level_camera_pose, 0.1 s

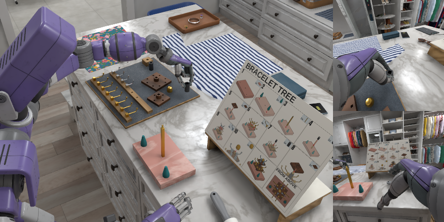R -6 863 612, 8 64 77, 88 -41 25, 96, tips 15 -12 123, 21 106 124, 4 106 125, -13 107 122. L 84 911 1264, 21 88 -41, -89 1 -45, 7, tips 15 -30 124, 15 -61 125, 7 -44 68, -10 -40 59. Base. Camera 1904, 0 64 77, 100 0 0
R499716403508564577588459525096t500500500i500500500m500500500r500500500 L521728566521588459411501455007t500500500i500500500m500500500r500500500 B500500500

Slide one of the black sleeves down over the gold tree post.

L518718554515588456405501468000t502480493i503519493m500500497r500500498
